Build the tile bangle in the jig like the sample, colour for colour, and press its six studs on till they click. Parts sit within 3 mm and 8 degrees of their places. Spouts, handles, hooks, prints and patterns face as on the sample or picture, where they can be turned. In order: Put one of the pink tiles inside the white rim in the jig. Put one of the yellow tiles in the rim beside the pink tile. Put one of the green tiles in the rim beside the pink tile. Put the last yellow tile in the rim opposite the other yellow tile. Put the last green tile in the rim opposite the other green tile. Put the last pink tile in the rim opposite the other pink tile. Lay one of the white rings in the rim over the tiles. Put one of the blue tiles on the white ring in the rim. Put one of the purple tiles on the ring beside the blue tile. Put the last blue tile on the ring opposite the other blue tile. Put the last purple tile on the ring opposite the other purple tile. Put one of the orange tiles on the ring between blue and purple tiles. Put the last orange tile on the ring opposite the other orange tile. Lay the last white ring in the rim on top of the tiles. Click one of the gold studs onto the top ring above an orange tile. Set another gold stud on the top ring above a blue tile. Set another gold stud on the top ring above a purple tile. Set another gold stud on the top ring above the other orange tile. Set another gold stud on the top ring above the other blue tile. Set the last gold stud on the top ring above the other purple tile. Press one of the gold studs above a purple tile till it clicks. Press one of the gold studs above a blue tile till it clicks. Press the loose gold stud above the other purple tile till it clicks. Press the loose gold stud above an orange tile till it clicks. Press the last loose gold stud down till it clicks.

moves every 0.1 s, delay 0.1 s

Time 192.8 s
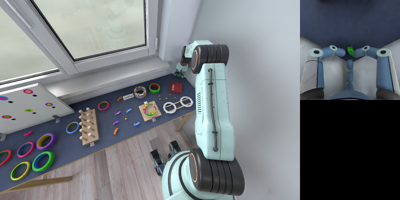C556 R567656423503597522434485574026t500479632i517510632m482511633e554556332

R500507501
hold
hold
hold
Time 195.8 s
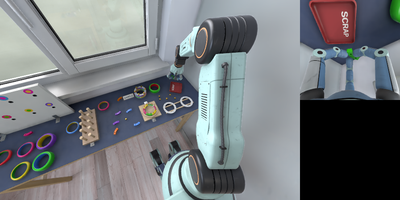C556 R548642397503598521427488567013t500486631i515508632m489505631e544532315

R465500459495482497500t500502499i492495494
R466500459495480497500i491495494m505502498
R465500459495478498500t500503498
R465500459494476498500
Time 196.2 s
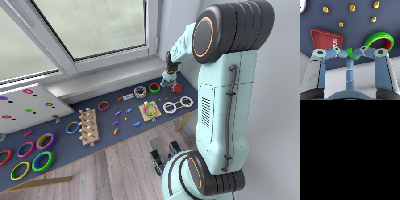C556 R532642379502599515410495544013t500485632i515507632m489506632e538524305

R466499460494476498500
R466499460494475498500
R466500460494475499500
R468501462494477500500
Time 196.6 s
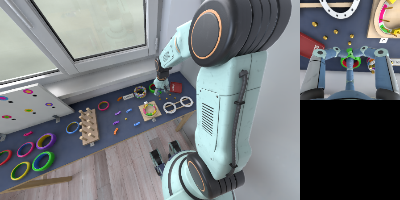C556 R517642361501600508400501508013t500486632i515507632m489506632e533519297

R471501465495479500500
R475501470495482500500
R482502479496487500500t500502499i491496494m504501498
R490503488498492501500t500501500i492497495m503502499
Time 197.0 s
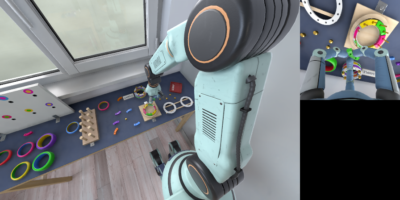C556 R505642347501600501402501478013t500486632i515507632m489506632e530517292

R496502494499496501500t500501499i493497495
R498500498i492496495
Ri492496494
hold
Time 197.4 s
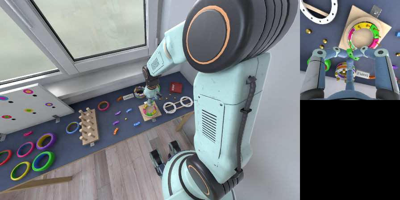C556 R503643345500600500404500473014t500485632i514508632m488507632e529517291

hold
R500501499504501505500
R500501498511503512500
R502501498513504513500i493497495m503501498
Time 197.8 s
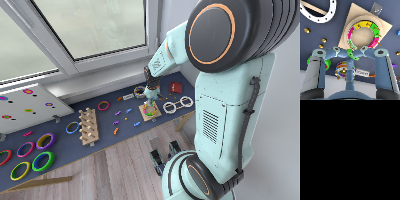C556 R502643344495600505403496474014t500485632i514508632m488507632e530516290

R503502499
R501505500
R499506500i492496495
R500506500
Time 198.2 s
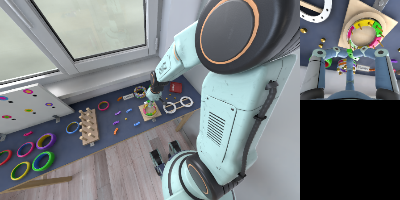C556 R503645344486598514403490476014t500485632i514508632m488507632e533514287

R500505500
R500505500
R500506500
R500506500
